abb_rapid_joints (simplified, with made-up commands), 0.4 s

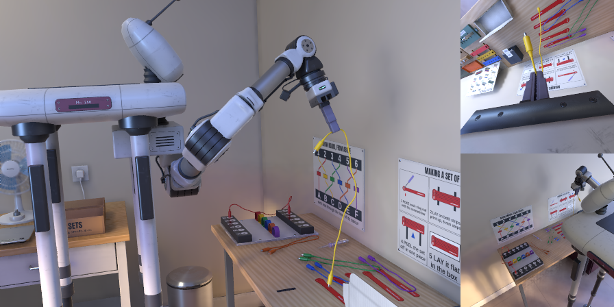R joints 91 111 -50 97 -80 110 -154, 610 -295 471, 31 -24 -92, 24 96 -17, 2. Torso joints 610. Base. Camera 43 -1409 608, 24 96 -16, 97 -25 -5
MoveAbsJ [90.8,111.4,-50.2,96.5,-80.3,110.4,-154.3], v10, fine, tool0;
g_MoveTo 1.7;
Set_torso [610.5];
Set_base [0.0,0.0,0.0];

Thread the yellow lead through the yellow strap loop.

g_MoveTo 0.0;
Set_base [0.0,-0.1,0.0];
